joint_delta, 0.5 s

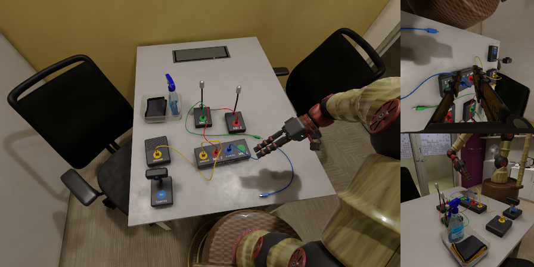R joints 27 -7 49 95 29 78 -60, 388 -32 183, -23 64 -74, -22 70 68, 28. Torso joints 124. Base. Head 3 58. Camera 44 193 851, 53 3 -85, 5 -100 0

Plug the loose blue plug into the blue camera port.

R503374532580425411205500 B500500500 E499500
